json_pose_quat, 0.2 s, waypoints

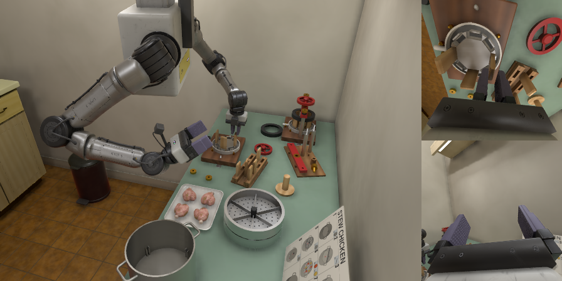R 199 -323 1256, 82 28 49, 28 -96 9, 94. L 287 209 954, -1 1 -100, 98 -19 -1, 16. Base. Camera 308 -1129 1757, -9 84 -54, 99 11 0
{"right": {"position": [0.199, -0.323, 1.256], "rotation": [0.099, -0.492, -0.107, -0.858], "gripper": 0.094}, "left": {"position": [0.287, 0.209, 0.954], "rotation": [0.006, -0.772, -0.635, -0.001], "gripper": 0.016}, "base": [0.000, 0.000, 0.000]}

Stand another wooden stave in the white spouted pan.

{"right": {"position": [0.199, -0.324, 1.256]}, "left": {"position": [0.291, 0.178, 0.977], "rotation": [0.006, -0.783, -0.621, -0.001]}}
